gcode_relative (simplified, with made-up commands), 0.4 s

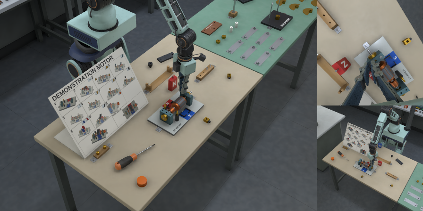R 517 -4 89, -1 1 -100, 92 -39 -1, 8. Base. Camera 1245 -1118 1301, -44 56 -71, 79 62 0

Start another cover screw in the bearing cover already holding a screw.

G91 G1 X-0.1 Y0.0 Z-0.1 A0.1 B0.0 C-50.5 S0.0
